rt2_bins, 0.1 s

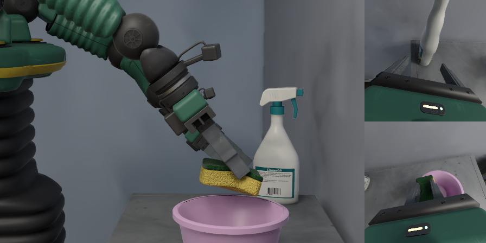R 564 -543 182, 61 0 -79, 0 -100 0, 32. L 629 -90 80, 72 -27 -64, -35 -94 0, 99. Camera 441 -1477 394, 4 99 -15, 100 -4 0

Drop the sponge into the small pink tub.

0 126 121 128 128 129 129 187 128 128 128 128 128 128 26
